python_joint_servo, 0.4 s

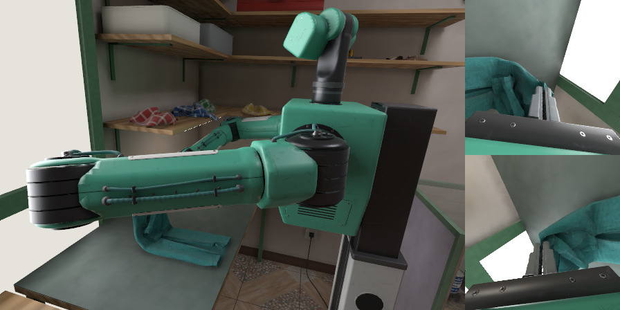R joints 78 31 -98 114 35 -81 12, 601 -74 945, 63 0 -78, -76 18 -62, 3. L joints 86 30 -105 113 40 -68 5, 605 45 956, 61 -14 -78, 79 0 61, 3. Torso joints 682. Base. Camera 103 712 1387, 25 -93 -28, -96 -27 5
right.servo_j([1.362, 0.536, -1.702, 1.991, 0.613, -1.407, 0.205])
right.gripper.move(0.003)
left.servo_j([1.509, 0.515, -1.834, 1.977, 0.703, -1.185, 0.093])
left.gripper.move(0.003)
torso.move(0.682)
base.move(0.000, 0.000, 0.000)

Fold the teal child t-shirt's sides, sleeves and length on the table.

right.servo_j([1.361, 0.539, -1.711, 2.020, 0.585, -1.426, 0.214])
right.gripper.move(0.000)
left.servo_j([1.503, 0.522, -1.833, 2.007, 0.669, -1.201, 0.120])
left.gripper.move(0.006)
